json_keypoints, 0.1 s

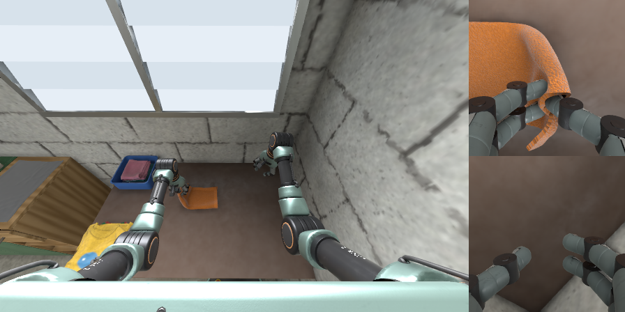R 578 -137 207, 10 17 -98, 70 69 19, 29, tips 0 -24 146, 12 23 147, -12 23 147. L 522 286 87, 0 0 -100, 0 100 0, 0, tips 0 6 142, 12 -6 144, -12 -8 145. Base. Head 0 50. Camera 132 0 858, 64 0 -77, 0 -100 0
{"right": {"points": [566.1, -157.7, 325.0, 561.0, -154.1, 202.6, 595.4, -119.9, 212.1], "thumb": [0.0, -23.7, 145.6], "index": [11.5, 22.9, 146.8], "middle": [-11.5, 22.7, 146.5]}, "left": {"points": [522.0, 285.4, 206.9, 522.2, 295.6, 86.9, 522.2, 275.6, 86.9], "thumb": [0.0, 6.1, 141.6], "index": [11.5, -6.4, 144.2], "middle": [-11.5, -7.7, 144.7]}, "base": [0.0, 0.0, 0.000], "head": [0.001, 0.874]}

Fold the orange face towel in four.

{"right": {"points": [566.1, -157.3, 325.1, 560.9, -153.9, 202.7, 595.4, -119.6, 212.3], "thumb": [0.0, -23.8, 145.5], "index": [11.5, 23.0, 146.7], "middle": [-11.5, 23.3, 146.5]}, "left": {"points": [522.1, 289.6, 204.9, 522.3, 298.7, 84.8, 522.3, 278.7, 84.9], "thumb": [0.0, -15.6, 127.8], "index": [11.5, 11.3, 135.2], "middle": [-11.5, 11.8, 134.7]}, "base": [0.1, 0.1, 0.000], "head": [0.001, 0.872]}
